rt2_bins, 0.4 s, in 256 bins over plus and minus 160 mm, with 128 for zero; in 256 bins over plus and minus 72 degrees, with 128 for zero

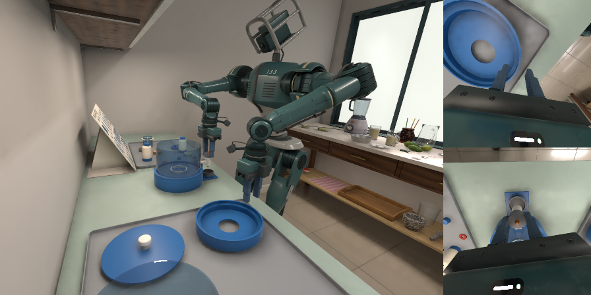R 412 6 112, 0 0 -100, -4 100 0, 33. L 476 341 85, 0 0 -100, -100 -8 0, 36. Base. Camera 920 743 407, -59 -75 -28, -79 60 6

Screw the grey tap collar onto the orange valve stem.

0 128 128 123 128 128 128 255 128 128 128 128 128 128 171 128 128 128
